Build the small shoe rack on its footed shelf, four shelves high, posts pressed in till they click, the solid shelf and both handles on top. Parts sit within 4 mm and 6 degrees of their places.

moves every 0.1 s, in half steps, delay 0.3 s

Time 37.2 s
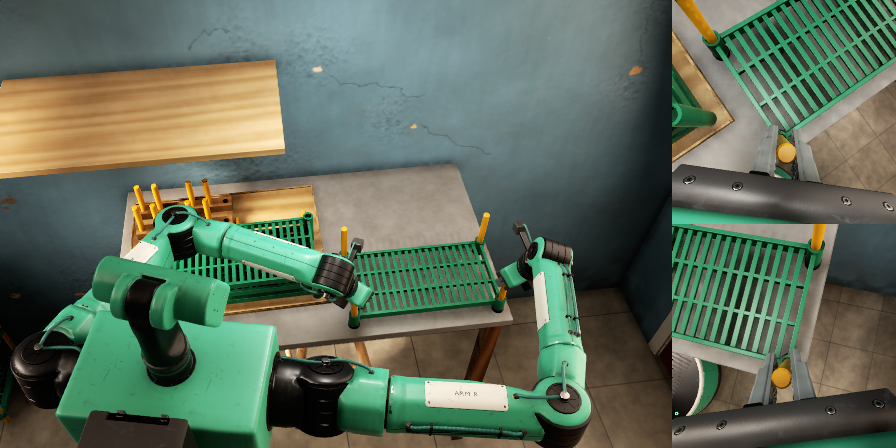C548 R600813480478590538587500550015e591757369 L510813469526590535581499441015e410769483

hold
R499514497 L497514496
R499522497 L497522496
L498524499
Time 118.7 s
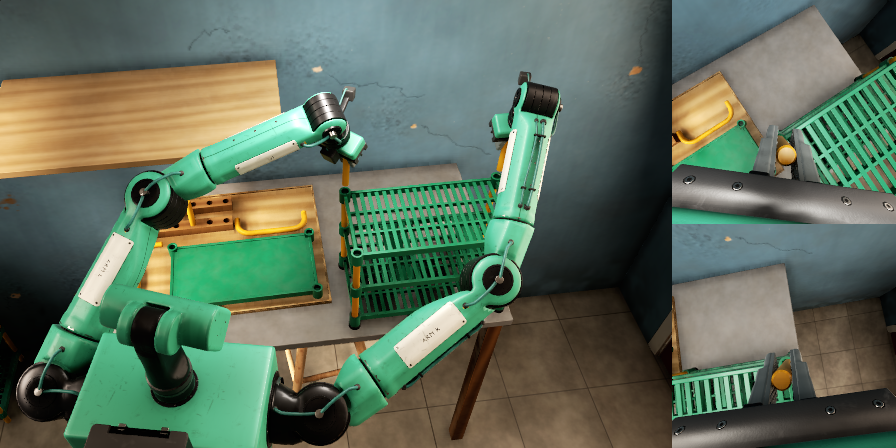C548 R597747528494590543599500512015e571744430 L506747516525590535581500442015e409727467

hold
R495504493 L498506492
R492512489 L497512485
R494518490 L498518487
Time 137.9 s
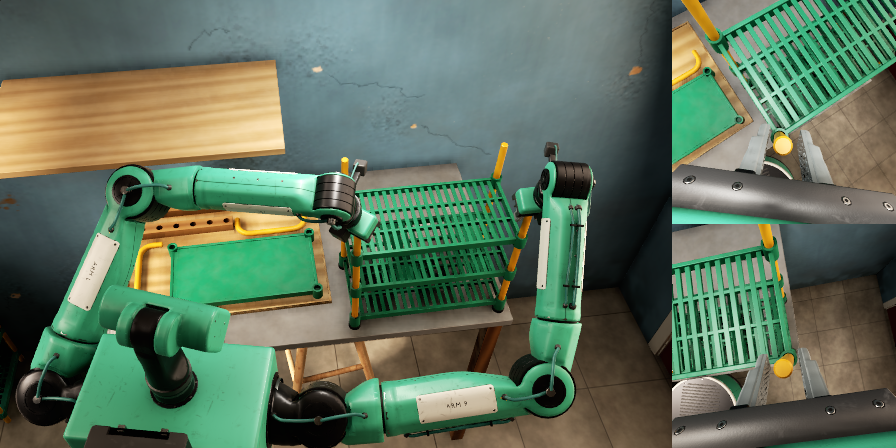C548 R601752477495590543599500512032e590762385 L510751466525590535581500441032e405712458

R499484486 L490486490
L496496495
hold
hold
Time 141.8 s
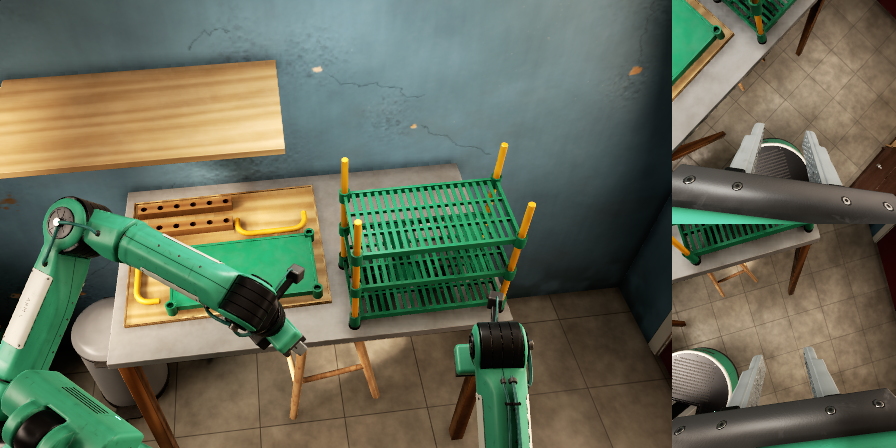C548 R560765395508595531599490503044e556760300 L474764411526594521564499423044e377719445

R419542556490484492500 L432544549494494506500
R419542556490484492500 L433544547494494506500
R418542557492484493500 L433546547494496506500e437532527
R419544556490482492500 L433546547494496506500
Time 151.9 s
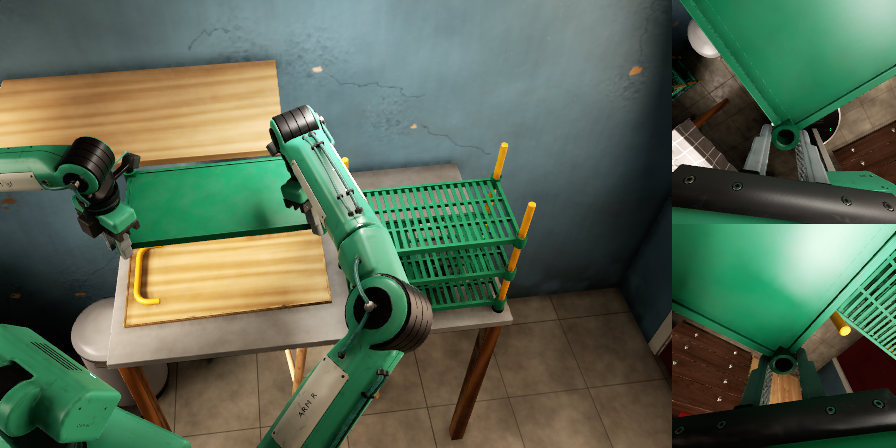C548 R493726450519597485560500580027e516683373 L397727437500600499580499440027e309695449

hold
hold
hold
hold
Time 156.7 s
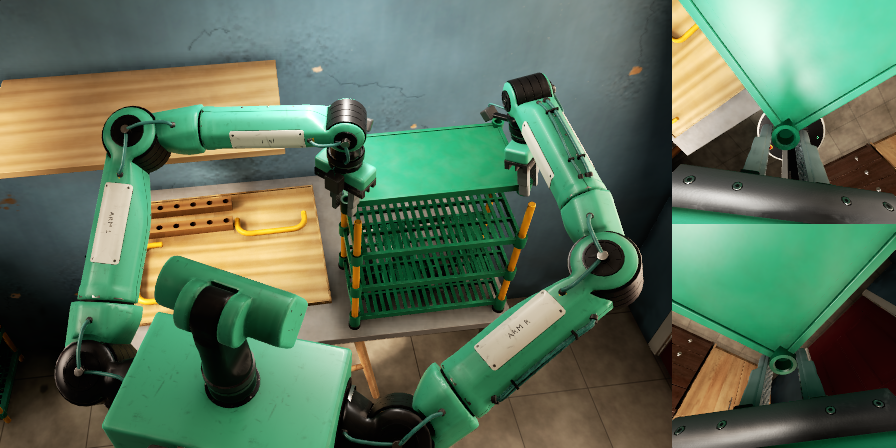C548 R600734478519597486560500580027e600692395 L505734467501600499579499439027e412687465

R497494496
hold
L495500497
R502500492 L499504490
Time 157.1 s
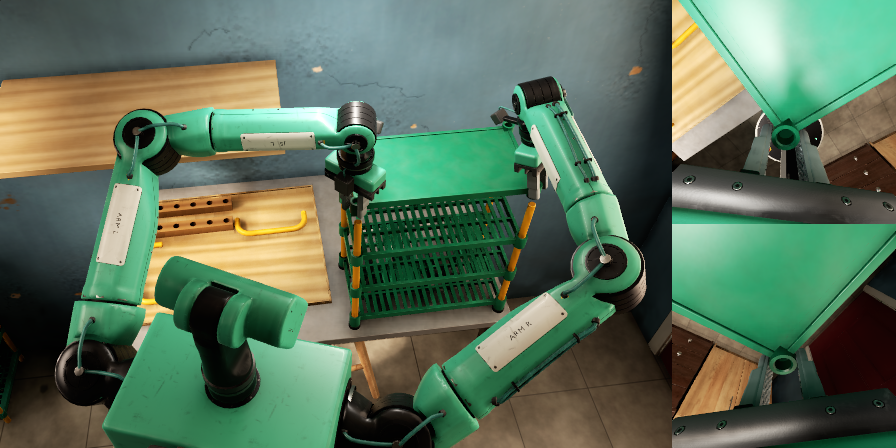C548 R603734478519597486561500579027e600693394 L507735467501600499579499438027e414688465

R503504486498500499500 L503506481501498503500
R505506482 L507508479
R505508482500498500500 L506508481504498502500
R501510489 L501512489504498502500
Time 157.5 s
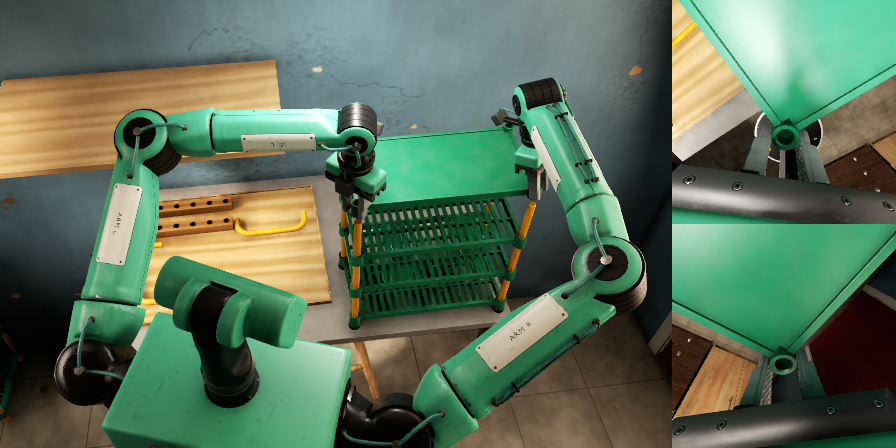C548 R604735477519597486561500579027e601693393 L508736465501600499579498439027e415688465

R496514495 L497516496
R494518499 L496520500
R494520499 L496522500
R496522498 L498528499
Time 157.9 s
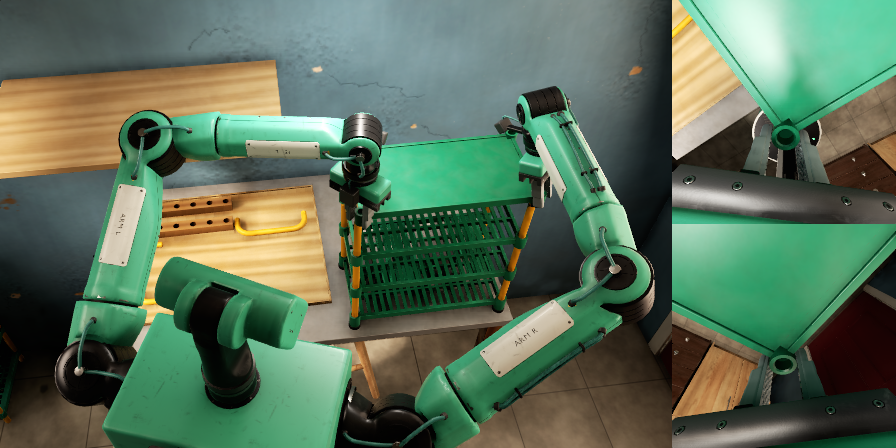C548 R605738475520597486560499580027e603695391 L509739463501600499579499439027e416689465

R498528499 L499534502
hold
R499528502495500502500 L501530503
L501530503
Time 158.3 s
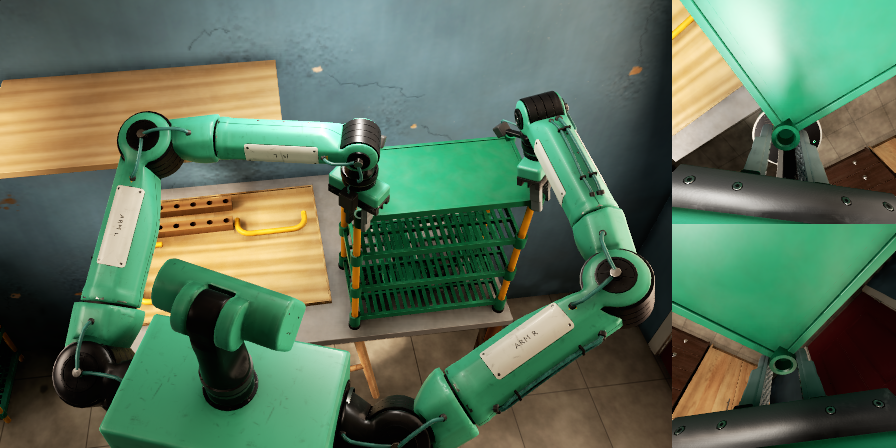C548 R604739474520597488560498580027e604696391 L509740462501600502580500440026e417689466

hold
R497524501 L500526504
R493508508 L495510509
R488490514e485486519 L491492516
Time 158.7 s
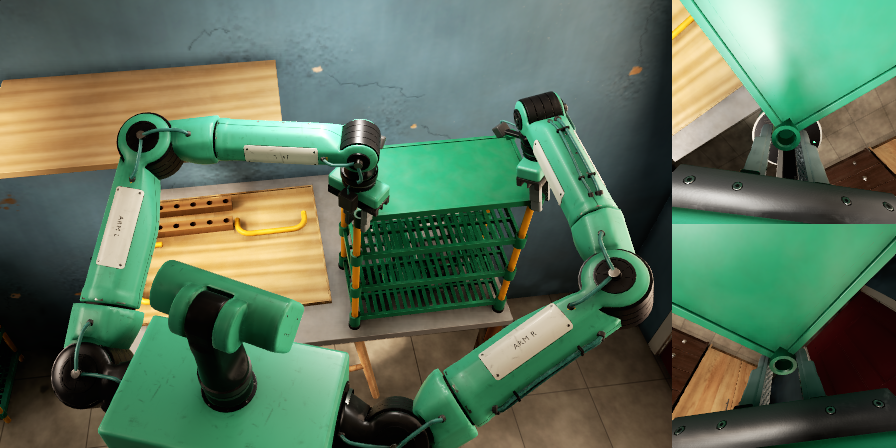C548 R604739474520597488560497580027e604696391 L509740462501600502580500440026e417690466

R484472516 L487472520
R480456512 L483458514
R484462500 L487466499
R489480494
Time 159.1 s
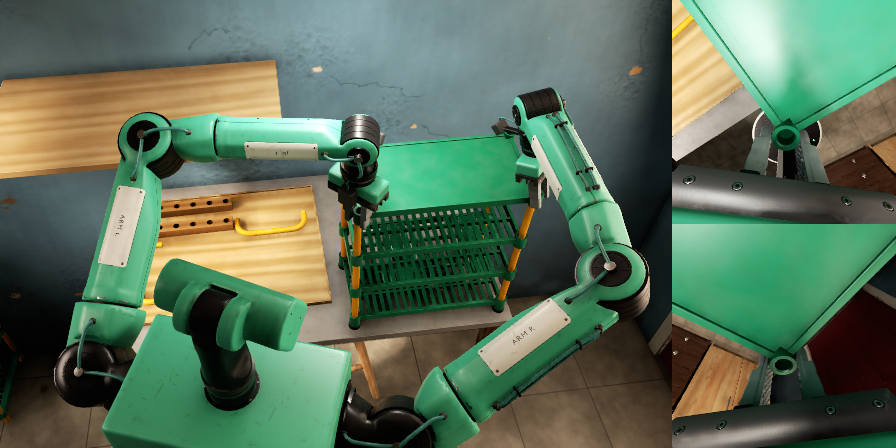C548 R604738478520597485561500579027e601694394 L508738466501600499580499440026e415690466

hold
hold
R498504495 L503506495
R502506485 L506510485
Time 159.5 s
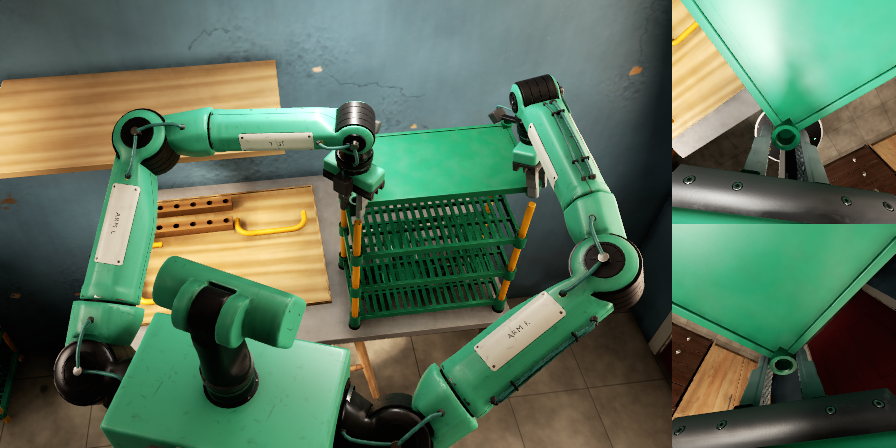C548 R602733478520597485561499579027e600692395 L506734466501600500580499440026e414688465

R504508480 L509510480
R504508480501498503500 L509510480502498501500e516498495
R502512488 L504514489
R496516495 L499518497
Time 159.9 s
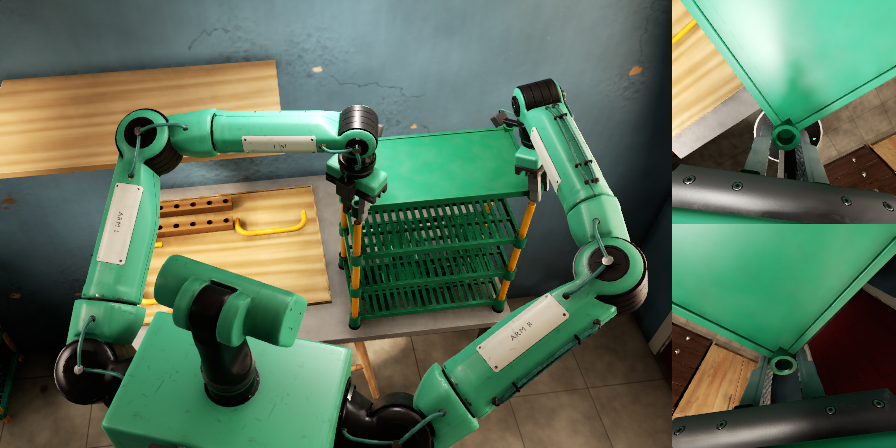C548 R604735476520597485561499580027e601693393 L508736465501600500580499440026e415688465

R494520499499498502500 L497522501
R494520499 L497522501
R495520497e500506504 L498522499
R496526498e500506504 L500528500
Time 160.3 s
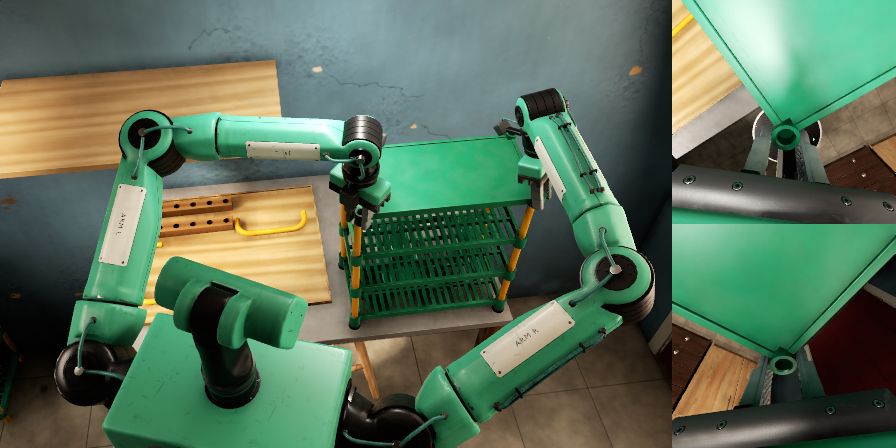C548 R605739475520597485561499580027e603695391 L509739463500600500580500440026e416688465

R497528501 L501530503
L501530503497500501500
hold
hold
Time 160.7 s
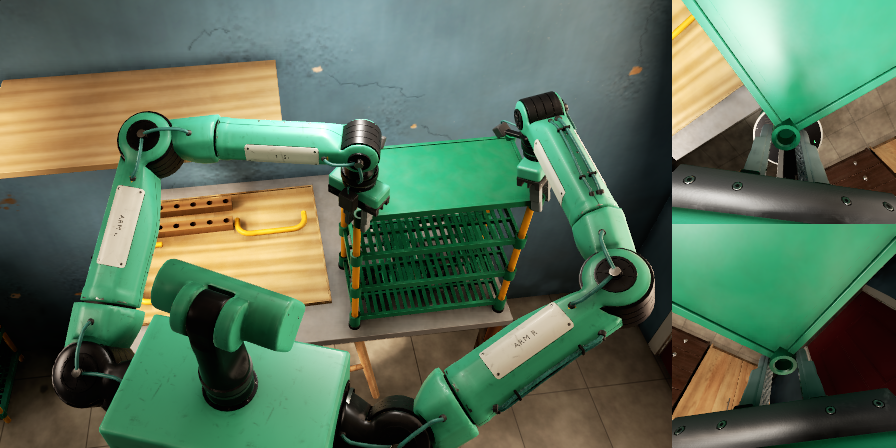C548 R604739474520597487560498580027e604695391 L509740462501600502580501440026e417689466

R494508506 L496510507
R488490514 L492490514
R481470517 L487472520
R480456512 L483458514
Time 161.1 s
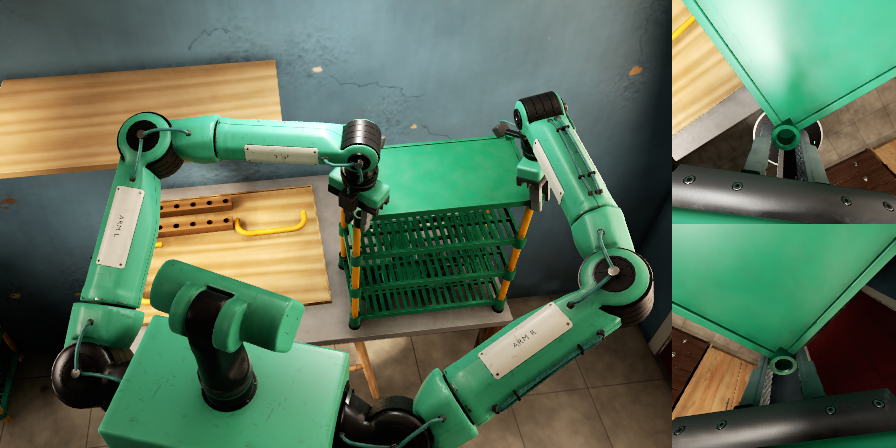C548 R604739475520597486560498580027e603695392 L509740463501600501580500440026e417689466

R482462499 L488466500
hold
L500496496
hold
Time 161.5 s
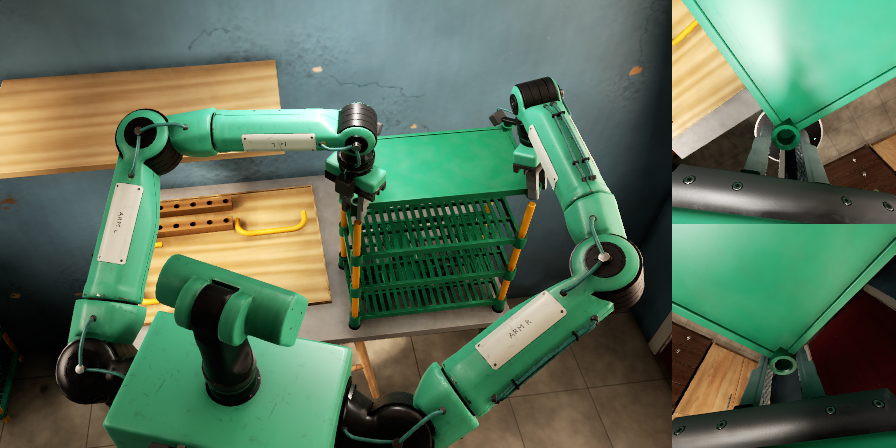C548 R602734478520597485560500580027e600693395 L506734467501600500580499440026e414688465

R496498500 L500500500
R498500492 L502504492
R502504485 L504508484502498501500e514498496
R504508480502496501500 L509510480e516498495
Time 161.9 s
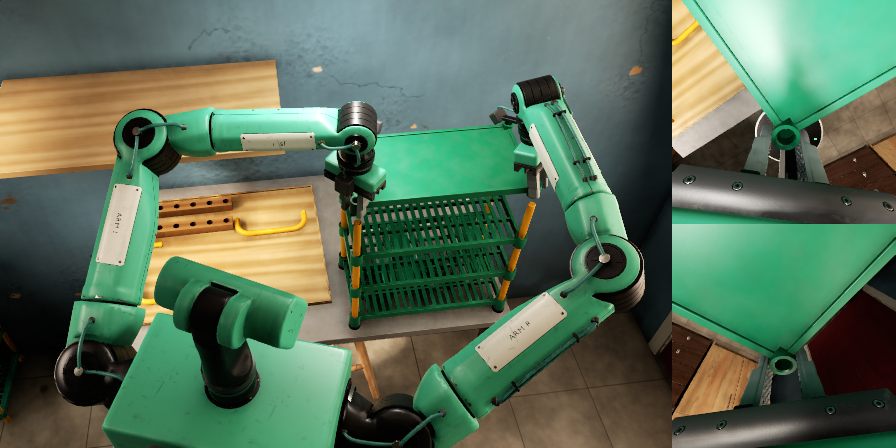C548 R603734478520597485560500580027e600693395 L507734466500600500580500440026e414688465

R506510481 L510512482502498501500e514502499
R501514489 L505516491e511506501
R495516497499498502500 L498520499
R494518499e500504504 L496522500
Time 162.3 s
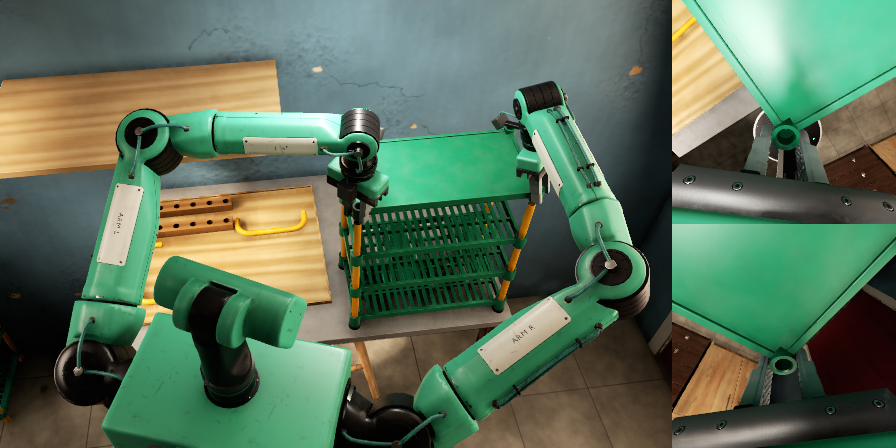C548 R605736475520597486560499580027e603694391 L509737463500600500580500440026e416688465

R495518497 L496520500
R496520495 L498522499
R496526498 L500528500
R497528501 L499530502
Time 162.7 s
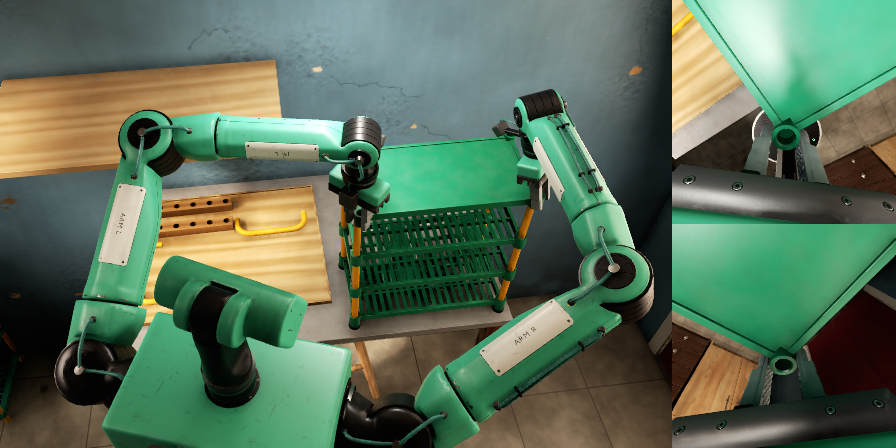C548 R604739475520597486560499580027e603695391 L509740463501600500580500440026e416689465

hold
hold
hold
hold
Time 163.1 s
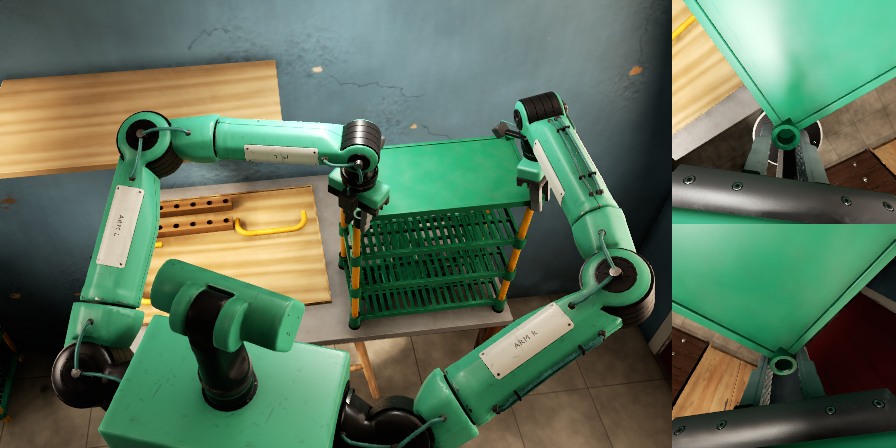C548 R604739474520597488559498580027e604695391 L509740462501600502581501441026e417689465

R493508505 L496510507
R489488512 L491490516
R482470515 L487472520
R480456512 L483458514
R482462499 L487466499
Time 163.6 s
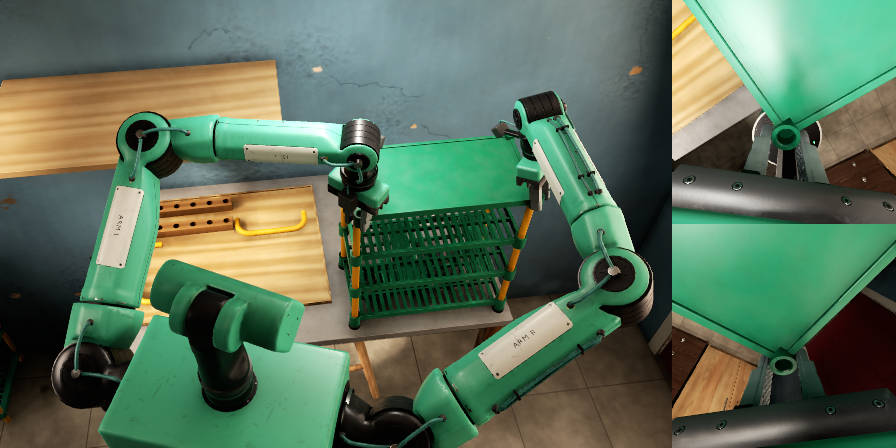C548 R604739475521597487559498581027e603695392 L509740463501600501581500441026e416689466

hold
hold
hold
R500504496 L503506495
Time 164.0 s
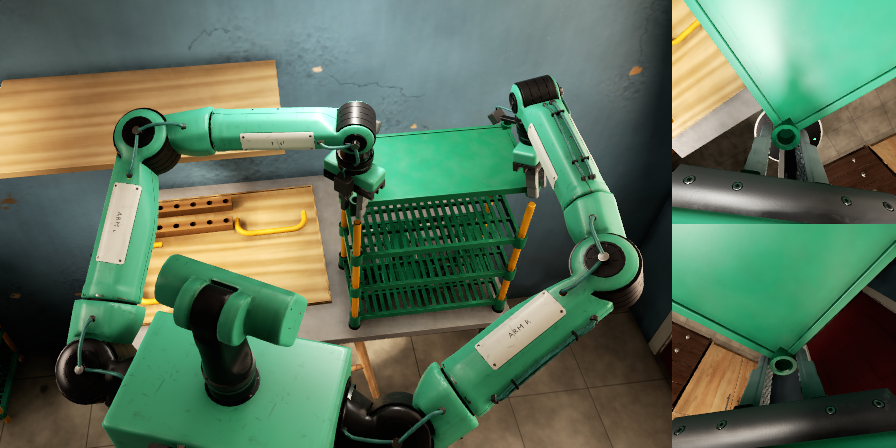C548 R602733478520597485559500580027e600693395 L506734466501600500580499441026e414687465

R502506485e506502489 L506510485
R505508478 L509510480502498501500
R504508480501498503500 L508510482
R502512488 L506516489
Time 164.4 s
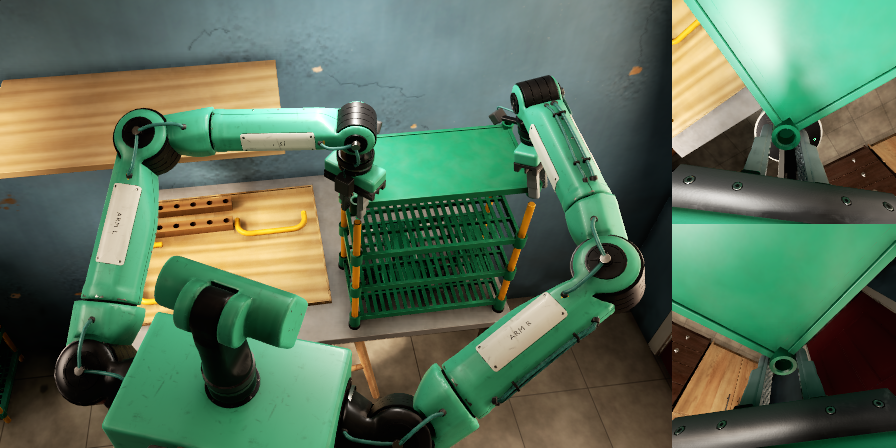C548 R603734478520597485559500580027e601693394 L507735466501600500580499441026e414688465

R497516496 L501520498
R494520499499498502500 L497522501e506506501
R492520498 L496522500e506504501
R494520494 L496522498
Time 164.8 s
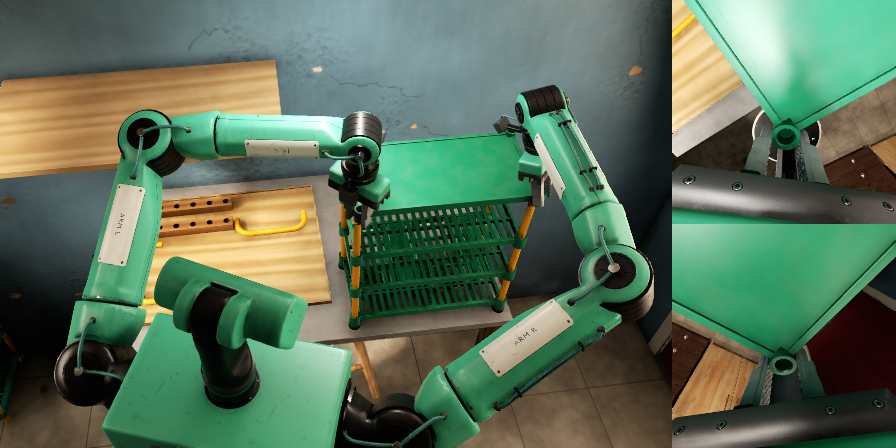C548 R605738474520597486559499581027e603695391 L509738462501600500581499441026e416689465

R496526498 L498528499
R497528501497498501500 L499530502
hold
hold
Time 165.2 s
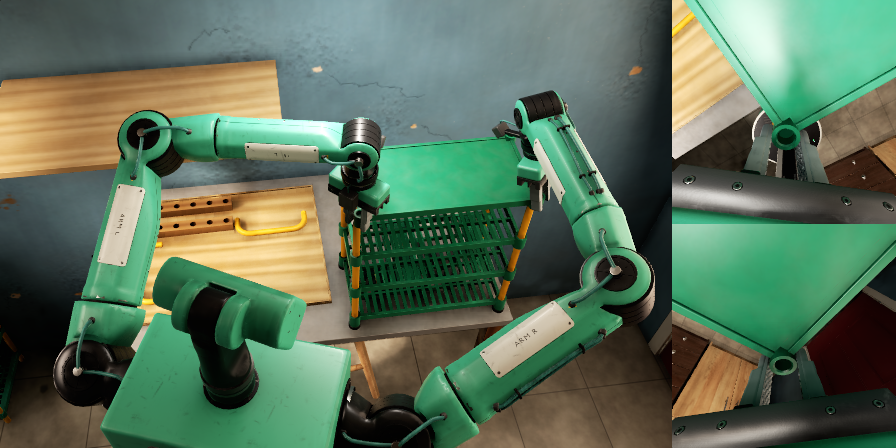C548 R605739474520597487559498581027e604696390 L509740462501600501581500441026e417688465

hold
hold
R493508505 L495510509
R486488513 L490490515
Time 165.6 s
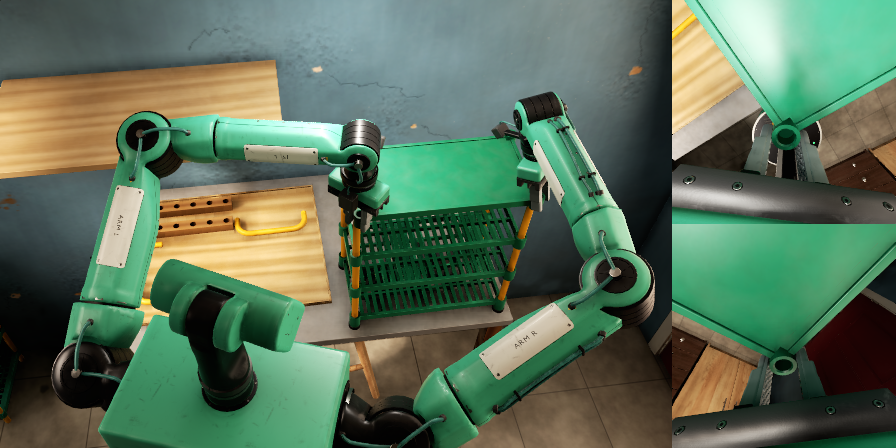C548 R604739474521597488559498581027e604696391 L509740462501600502581500441026e417689465

R481470517e479482521 L485472519
R480456512 L483458514
R483462498 L488466500502498501500
R490480492
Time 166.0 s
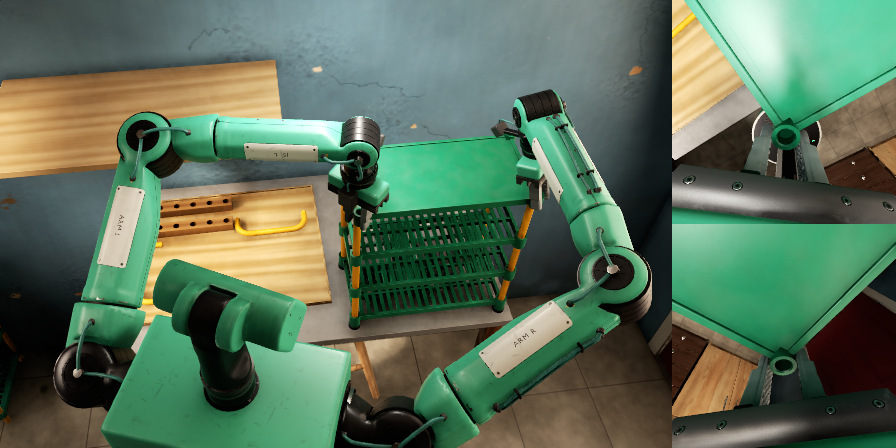C548 R604739477520597485559500581027e601694394 L508739465501600500581499441026e415689465

hold
hold
R496506500 L500508496
R495510493 L500512488502496501500
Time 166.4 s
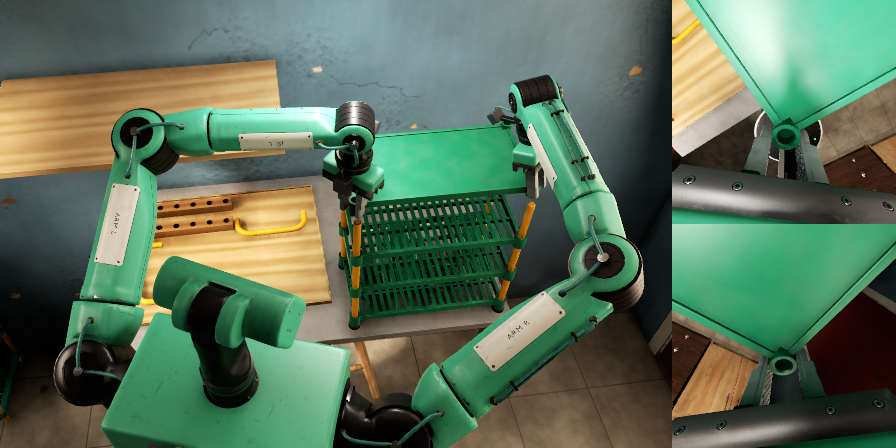C548 R602733478521597486559499581027e600692394 L506734466501600500581499441026e414687465

R497512489501496503500 L502514483
R499512490 L504514484
R498516492 L502518492
R495518497 L499522497500498500500
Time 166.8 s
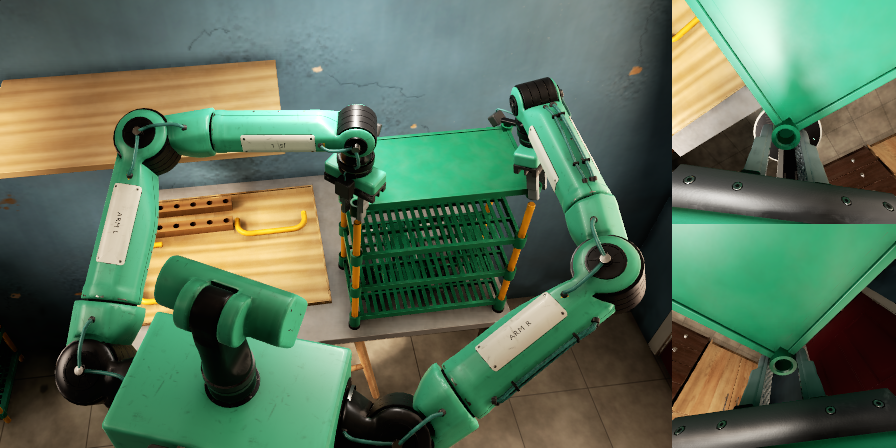C548 R603735478521597486558500581027e601693394 L507736465500600500581500441026e415688465

R494520499 L498522499
R492520498 L497520501e506504501
R495518497 L498518499
R495514497 L499516497
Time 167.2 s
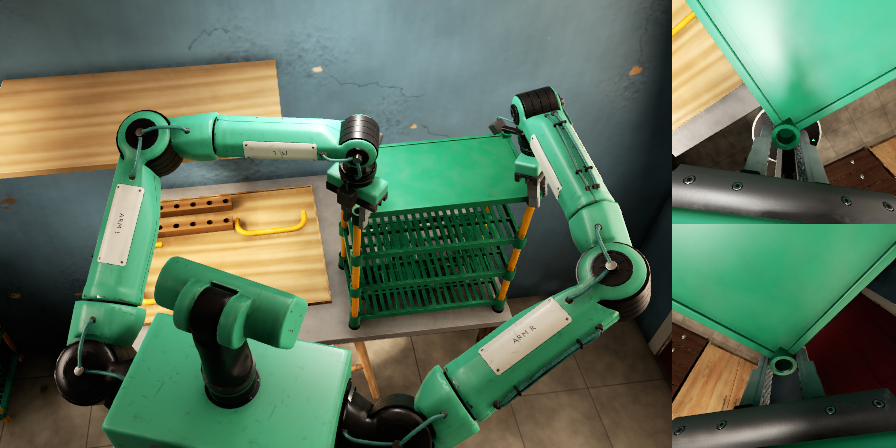C548 R603740477521597486558500582027e603696393 L508740463500600499582499442026e415690466

R494508499 L498510499
hold
hold
R496506500500498500517 L500506500500498500518
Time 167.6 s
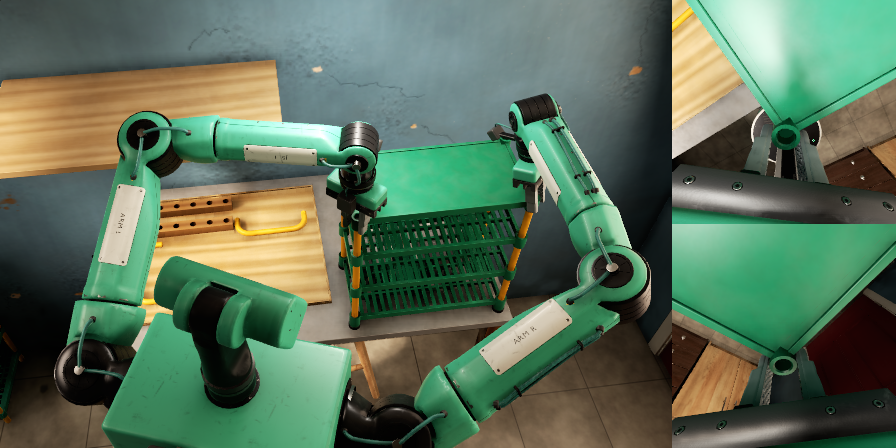C548 R603743476520597486558500582027e603697393 L508743463500600500582500442026e415690466

R496502500 L500504500
L498502499
R498492495e497492501 L496494495
R505478487 L491486491
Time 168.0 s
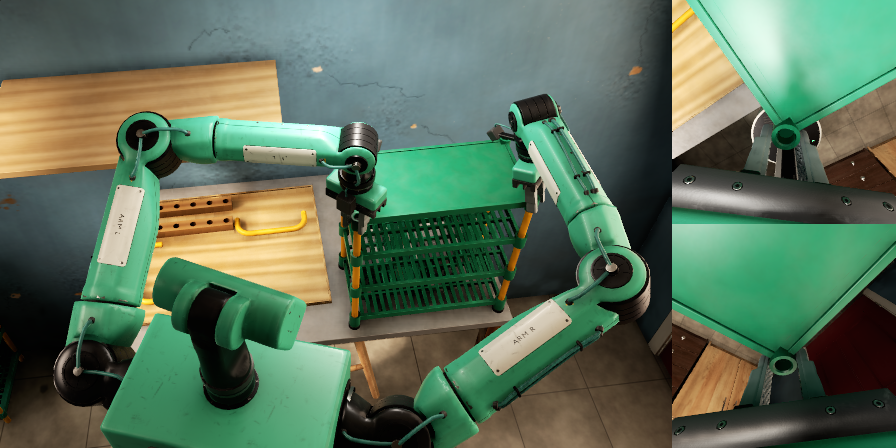C548 R603743476520597486557500582035e603697393 L508743463501600500582500442032e415690466

R514464483 L489478487
R516460484 L486470483
R507460488500502500500 L486466481
R480462498 L486464481
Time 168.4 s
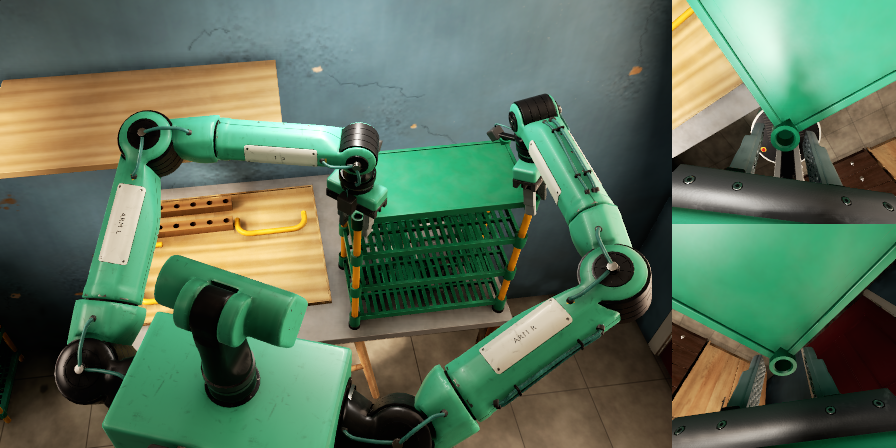C548 R604742476520597486557500582044e603696392 L508743463500600500582500443044e415690466

R453466506 L488464484
R431466512e471476527 L492462493
R423468515e467472530 L497460501
R433474513e470480529 L499464502
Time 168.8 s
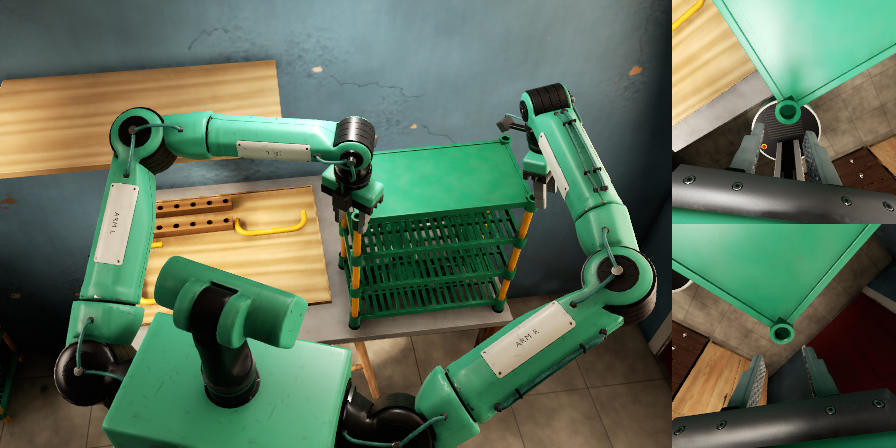C548 R603733474520597486558500582044e602693391 L505735459500600500582500443044e412685464

R450480509e478488522 L500474500
R473490503 L501486498
hold
hold
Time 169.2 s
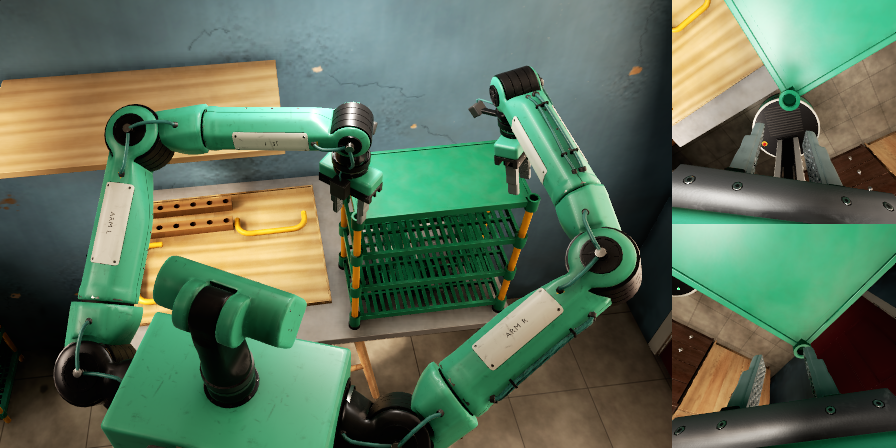C548 R589727478520597486558500582044e596688396 L504728459500600500582500443044e413683462

hold
hold
hold
R495496497 L496500500
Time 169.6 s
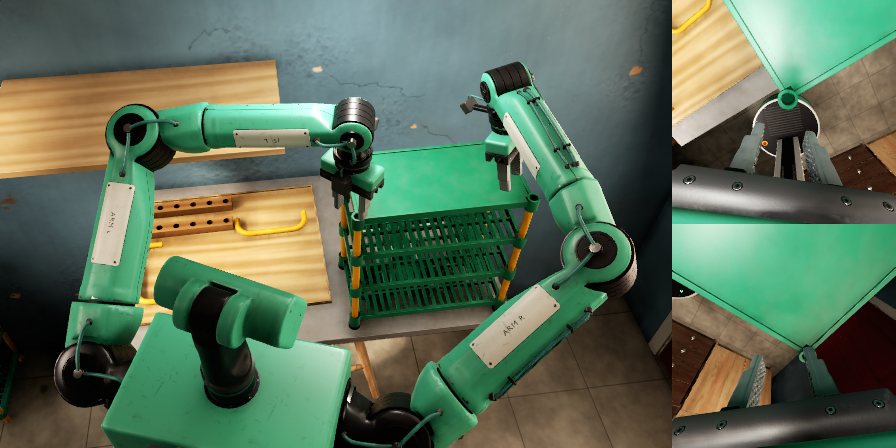C548 R588726478520597486558500582044e596687396 L505727459500600500582500443044e413683462

R492496498 L494500499
hold
L495498497
R496498498
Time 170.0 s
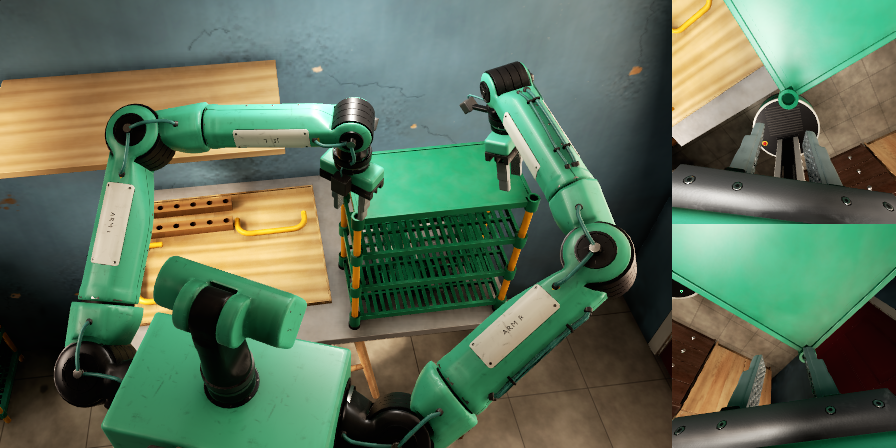C548 R587726478520597486558500582044e596687396 L505727460500600500582500443044e413683462

hold
B500500501
B501500508
B504499521
B506498536
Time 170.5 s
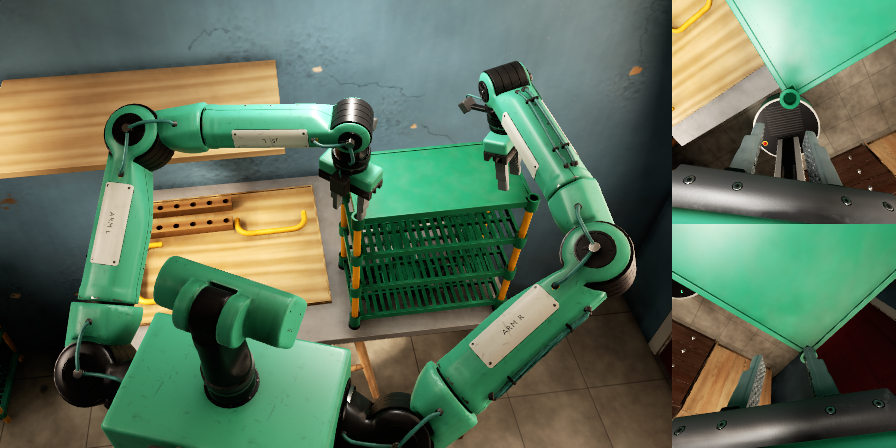C548 R587726478520597486558500582044e596687397 L504727459500600500582500443044e413683462

L494500503500500500500 B508498549
B510498558
B512498567
B512498570
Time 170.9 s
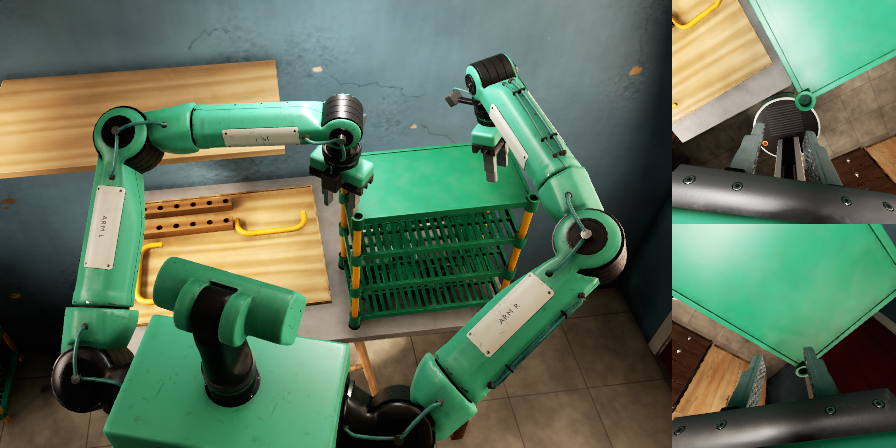C548 R577726490521597488551500586044e591687413 L496727464500600500586500449044e402683460

B512498571
B512498569
B510498562
B509498554
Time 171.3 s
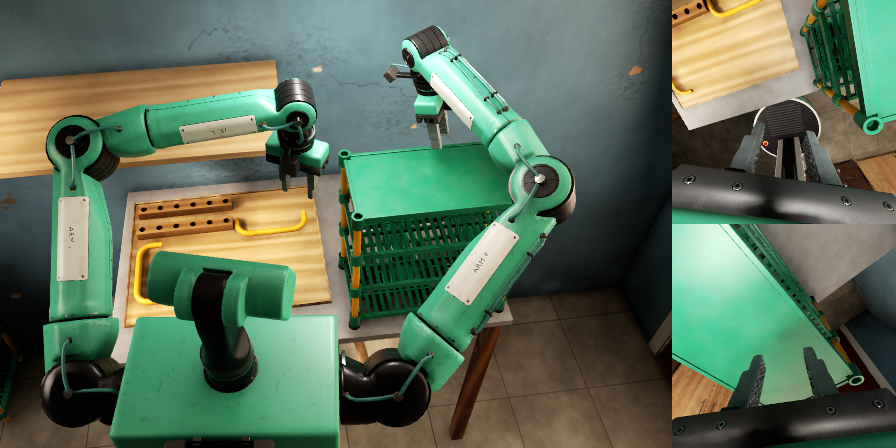C548 R547726516523597492532500595044e576687444 L473727475500600500595500468044e382683451

B507498541
B505499527
B502500512
hold
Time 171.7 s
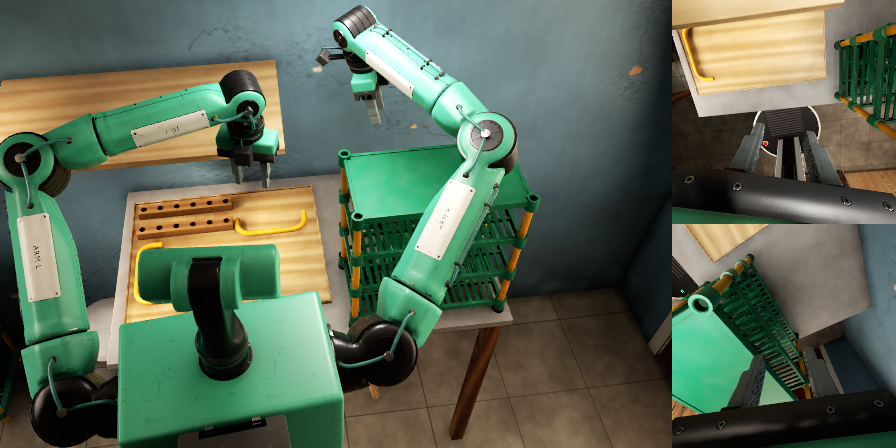C548 R518726534524597496515500599044e561687466 L452727480500600500599500485044e368683441

hold
R489500478501494498486 L492496498499500497500
R476506461502486496500 L484496505497500496500
R462508440505476496500 L477494505497498494500
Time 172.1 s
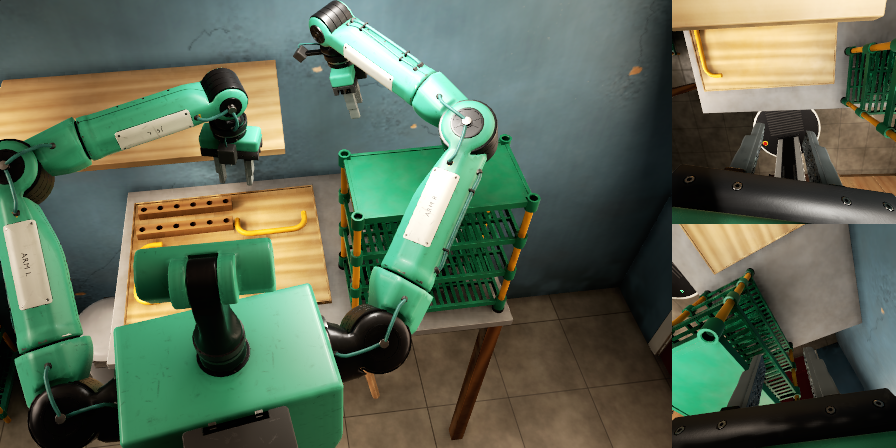C548 R512726536524597497512500599044e559687469 L448727481500600500599500488044e366683440

R457512426505470496500 L475492504496498491500
R451516416505468496500e511492488 L473490503494500490500
R444520412506466494500e500488491 L468490508494498490500
R437526415506466494500e492490498 L465490510492498489500
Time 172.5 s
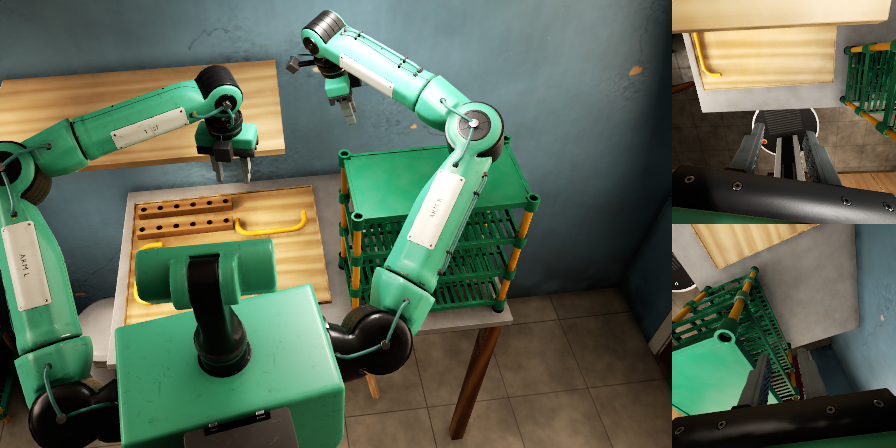C548 R506728527527596503499497600030e563687466 L445726482504600498599496489044e362685439

R432532421505466496500e481492505 L459488512492498486500
R427540430505466496500e467492514 L458486513492498486500
R422546439505466496500e456492521 L457486513490498485500
R421552449505468496500e443494528 L459484512491498488500
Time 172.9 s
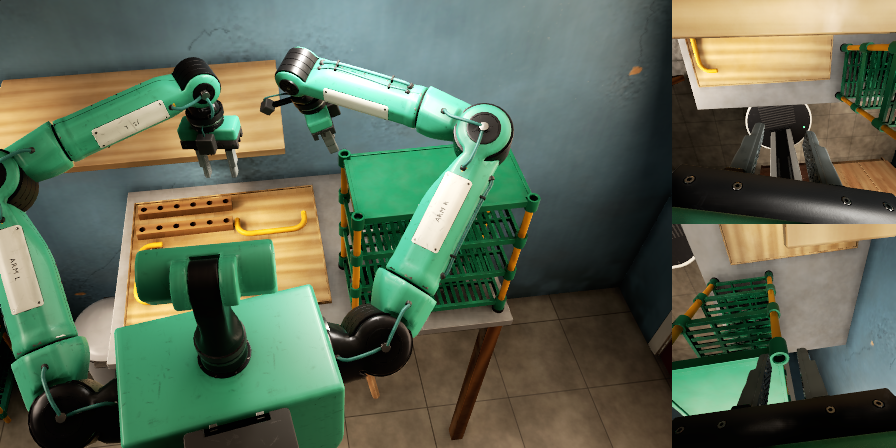C548 R496733511529595513476494597030e563685464 L439724484511599494599489490044e357687439

R418558459506472497500e433498534 L462486511491498488500
R414562469505474498500e425504536 L467488509491498491500
R413564475504474500500e418510537 L469488506490498492500
R414566482504476500500e413514537 L475488504492500493500
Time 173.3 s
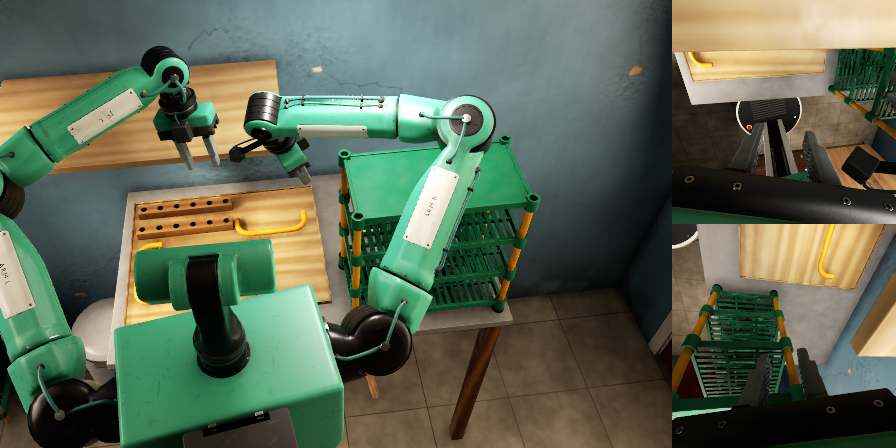C548 R477744497528592526450491586030e550682470 L430721488522597486597477493044e349693438

R413568488505476498500e409520537 L480488503493500496500
R413568493507476499500e408528534 L488488498495500502500
R412568497506476501500e411532529 L496488495496502503500
R414566503504476500500e413534525 L503490490499502506500
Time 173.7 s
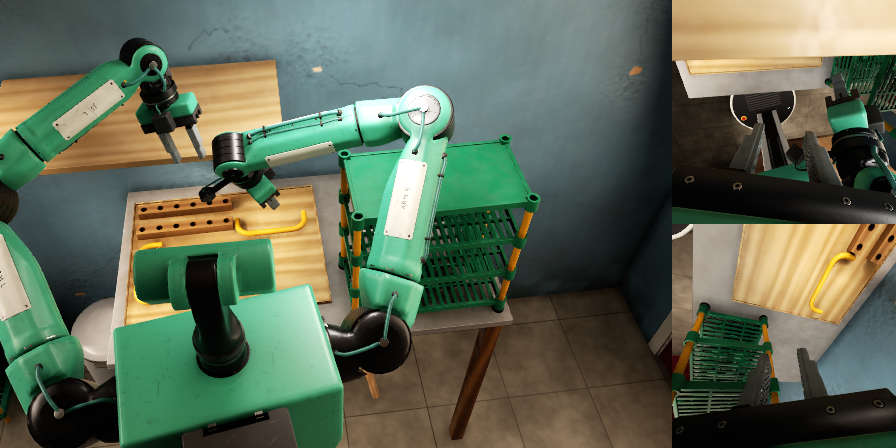C548 R459759494524591535435488575030e532685477 L423719490528594480595471496044e347695438

R413566504504476500500e412540522 L507490488500502509500
R412564506504476500500e414544519 L509488484501502510500
R410564510504474500500e417546514 L511488481506502510500
R410560514504472500500 L512486479508502511500
